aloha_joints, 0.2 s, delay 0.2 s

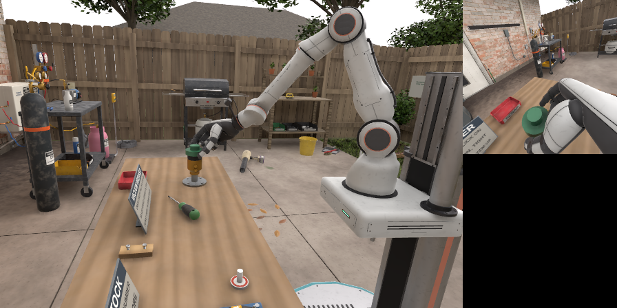R joints 35 17 124 -28 -21 88, 646 -288 140, 63 29 -72, 41 -91 -1, 58, tips 21 12 177, 21 121 178, 9 62 105, -14 57 93, -30 55 85. Torso joints 492. Camera 614 845 460, -10 -95 -28, -100 9 4
[0.608, 0.302, 2.159, -0.481, -0.365, 1.543, 0.43, 0.021, 0.012, 0.177, 0.021, 0.121, 0.178, 0.009, 0.062, 0.105, -0.014, 0.057, 0.093, -0.030, 0.055, 0.085, 0.492]

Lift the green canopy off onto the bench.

[0.606, 0.307, 2.159, -0.465, -0.369, 1.530, 0.32, 0.021, 0.024, 0.177, 0.021, 0.110, 0.178, 0.009, 0.062, 0.105, -0.014, 0.057, 0.093, -0.030, 0.056, 0.084, 0.492]
